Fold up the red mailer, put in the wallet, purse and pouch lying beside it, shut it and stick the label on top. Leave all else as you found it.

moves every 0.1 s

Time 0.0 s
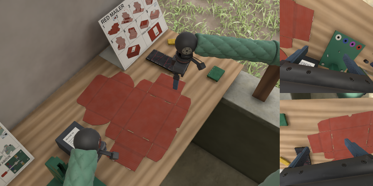C555 R541748443500600500458500409110e667702430 L455762346500600500458500409110e451715219

R501498499500500500460 L501498499500500500470
R481506500501494508460 L509495511
R450517503503485520460 L522489530
R428522505507478529460 L520486546512496502500
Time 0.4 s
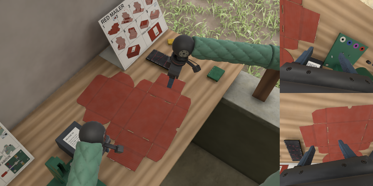C555 R532751444488599501467497406074e664707428 L459760351500600500458500409080e452716225

R421517505511476531476 L502486553530490505500
R420509501515475532500 L485480549543486507500e519526481
R422501497518476531500 L478467542547487508500e521528474
R424495494521477531500 L477451533548489508500e525529473
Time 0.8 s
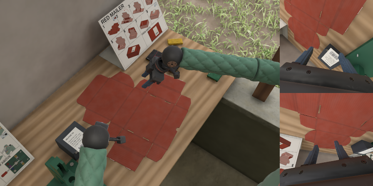C555 R496757446442581508504513401050e654720423 L455750374487583554472550418080e459725221

R426491493523479531500 L479441524548491508500e530532474
R431485491525481530500 L482433513546494509500e532532474
R434481487527482529500 L485428502545496511500e536533476
R438475482529483530500 L490423488544498512500e538532474
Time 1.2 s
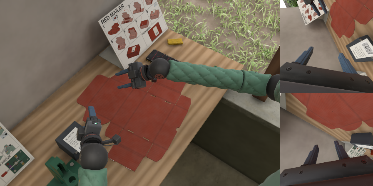C555 R471753443416553511517546413050e642731417 L449726379476540588471584454080e471738209

R443471478531485530500 L497422475543500513500e538529474
R451468473532488530500 L506423463541503515500e534523473
R456466467532489530500 L515424453539506517500
R463464462532490531500 L527430445537509519500
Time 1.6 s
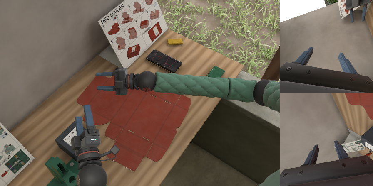C555 R447739432400504506501586450050e630736415 L451692364480476595451586512080e484747197

R469463458532491532500 L539437440535513520500
R478465456531494532500 L552451440529518521500
R485466455530496532500e463518482 L564464440522524523500e465457448
R490471458528494524500e469504497 L558480455511524525500e452445459
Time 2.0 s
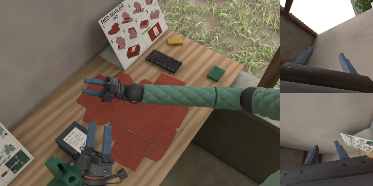C555 R439727417406467493468594484050e617742410 L469676344510444582440562550080e481740178

R494475462528488511500e477478526 L537492480499520527500e443439479
R497480467529484499500e484456547 L517499502491516529500e440436498
R499483469530483494500e484445553 L510503509488514530500e444436505
R499483468531482493500e480439553 L512504505486514531500e450437507
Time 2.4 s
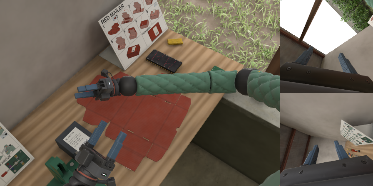C555 R436718400414473457463591519050e611729424 L480675341552465578433540563080e459716173

R500483467532482492500e475436550 L513504499485513531500e457441508
R501483466532482492500e472437543 L513504492485513531500e465448509
R502481467533482492500e469439536 L512505487486513531500e472456510
R504482469532482492500e467447526 L511506485486513531500e479467514
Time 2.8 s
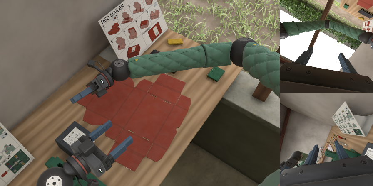C555 R435712387427507432463579548050e602704442 L485678339572507569431523569080e445694175

R506482473531482493500e468457518 L509507486486513530500e483477519
R508483475530483493500e467466511 L507506486486512529500e485481523
R511482477531483493500e466464510 L506507486486512530500e482471523
R515481478532483493500e465460509 L506506484486513530500
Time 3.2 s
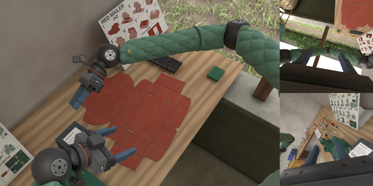C555 R439706377447545428456558568050e592687449 L487681334570550551438508578080e438684182

R518478480533482493500e463456508 L506505483486514531500
R524478481535480492500 L505505481485515533500
R529475483538478491500 L504505480483516537500
R533474487540477491500 L502504479482516539500
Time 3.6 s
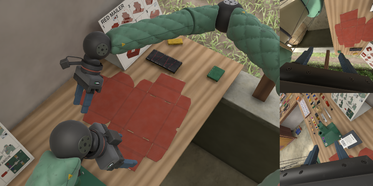C555 R447699371469577445442531576050e580668452 L488683328550582527451500587080e430662193

R535472489542476491500 L502502479482516539500
R536472491542476490500 L501500485487511527500
R534470491541477490500 L501499493494505512500
R523478492528484493500
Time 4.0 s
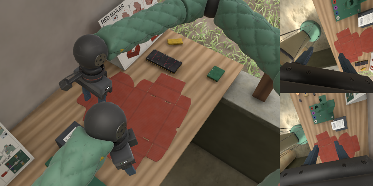C555 R462686368493600498419496559050e563650450 L489684322516599506466500594080e426644206

R510489494513492496500
hold
hold
R502499499500500500500
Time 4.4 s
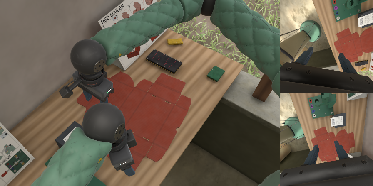C555 R463685368496600503417495556050e559646449 L488685322517598506466500594080e426644206

hold
L502498498
L503497497
hold
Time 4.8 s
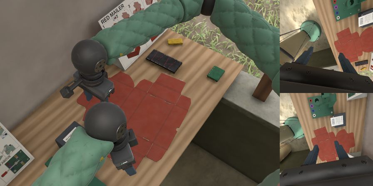C555 R463685367496600503417495556050e559646449 L489684322516598506466500594080e426644206

L502498498
hold
hold
R501498499
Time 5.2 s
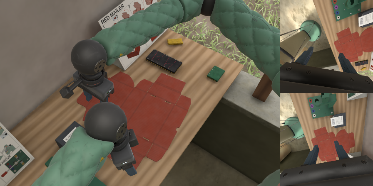C555 R463685367496600503417495555050e559646449 L489684322517598506466500594080e426644206

B502502496
B505506486
B510512474
B514518462
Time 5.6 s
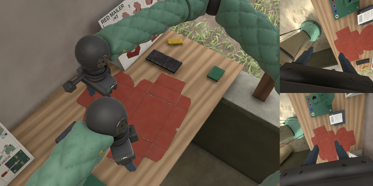C555 R465685373496600503420495560050e563646449 L489684326517598505471500596080e422644211

B519522452
B523526442
B526530434
B528533427
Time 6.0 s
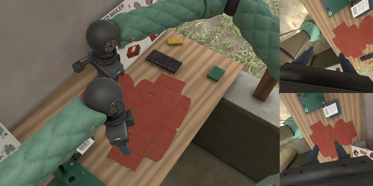C555 R472685389497600504431495572050e580646447 L487684339518598502487500599080e403644235

B530534423
B532535421
B532535420
B531534423
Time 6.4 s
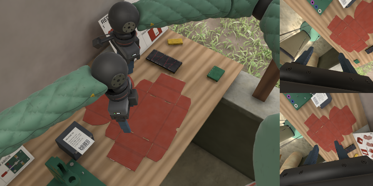C555 R486685408498600505449495586050e605646441 L489684356518598498510500599080e385644274

B529533426
B528531430
B524527439
B521524446
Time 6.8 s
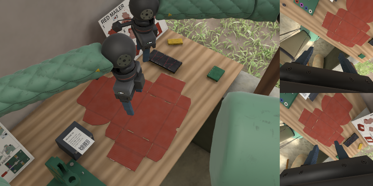C555 R500685421499600505467495594050e625646431 L494684369517598495529500596080e375644311

B516520457
B512515467
B508509480
hold
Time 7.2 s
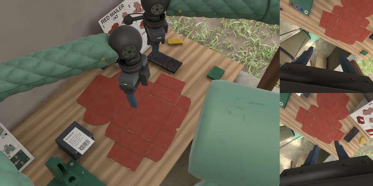C555 R508685426499600505474495597050e634646424 L497684375516598493537500593080e374644329

hold
hold
hold
hold
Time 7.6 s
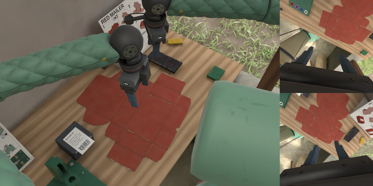C555 R508685426499600505474495597050e634646424 L497684375516598494537500593080e374644330

hold
hold
hold
hold
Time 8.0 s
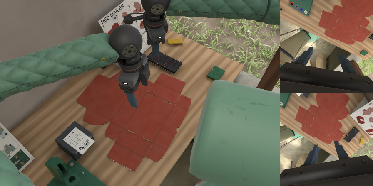C555 R508685426499600505474495597050e633646424 L497684375516598493537500593080e374644330

hold
Le499495499
hold
hold
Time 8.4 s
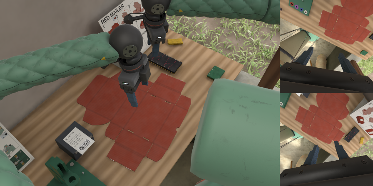C555 R508685426499600505474495597050e634646424 L497684375516598494537500593080e373642330

Re495504501 L499500498e498459497
Le498442496
Le500448496
Le503467498
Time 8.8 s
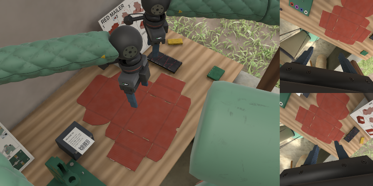C555 R508685426499600505474495597050e633647424 L497684375516598493537500593080e373625328

Le504465498
Le505467498
Le506468498
Le508469499
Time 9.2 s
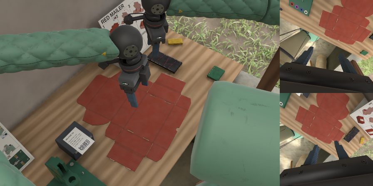C555 R508685426499600505474495597050e633647424 L497684375516598493537500593080e375609327

Le507469498
Le509470499
Le511470499
Le512469499
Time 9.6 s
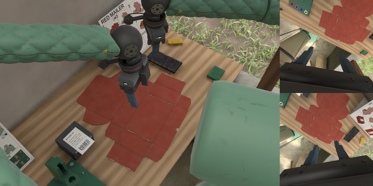C555 R508685426499600505474495597050e633646424 L497684375516598494537500593080e379594326

Le513470499
Le512475500
hold
hold
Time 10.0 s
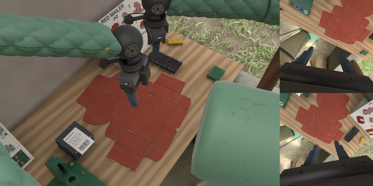C555 R508685426499600505474495597050e633646424 L497684375516598494537500593080e384583325

hold
hold
Re499492501
Re500481501
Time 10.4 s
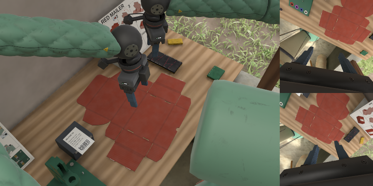C555 R508685426499600505474495597050e633645424 L497684375516598493536500593080e384583325

Re499472502
Re498472501 Le500507501
Re496475501
Re496470500
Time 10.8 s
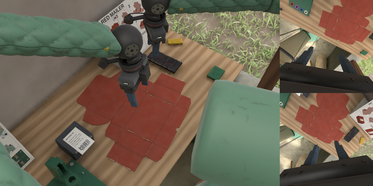C555 R508685426499600505474495597050e634633424 L497684375516598493536500593080e384582325

Re494473500
R499500498e496474499
Re494471499
Re492475499
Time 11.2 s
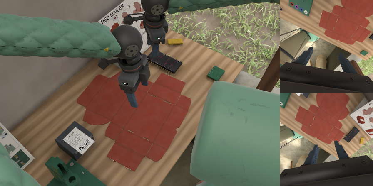C555 R508686426499600505474495597050e634620423 L497684375516598493536500593080e384583325

Re493472498
Re492473498
Re491472497
Re489472497
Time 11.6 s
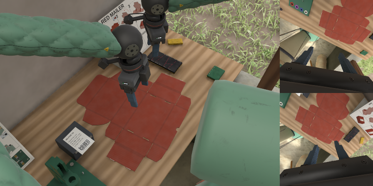C555 R508685426499600505474495597050e633608421 L497684375516598493537500593080e384582325

Re488475497
Re488473496
Re490481497
hold
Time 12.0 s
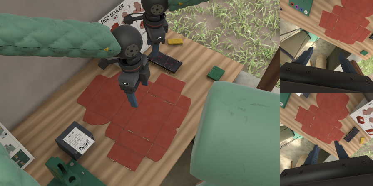C555 R508685426499600505474495597050e630596419 L497684375516598493537500593080e384583325

hold
hold
hold
R500500498 L500500498
